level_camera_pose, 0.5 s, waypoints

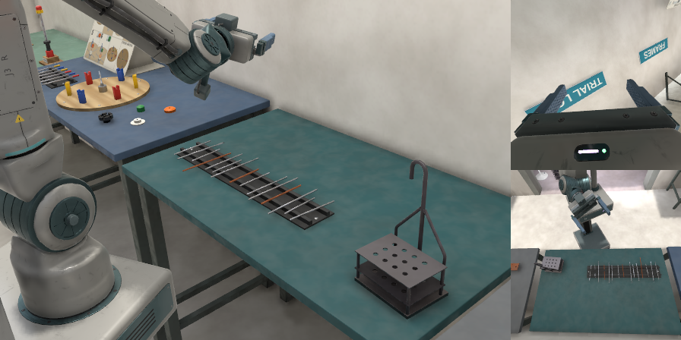R -46 269 1103, 32 7 94, -91 -24 33, 110. Base. Camera 1522, -3 46 89, 100 7 0
R489567526532507594409476533110 B500500500

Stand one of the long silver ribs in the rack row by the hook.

B514501583
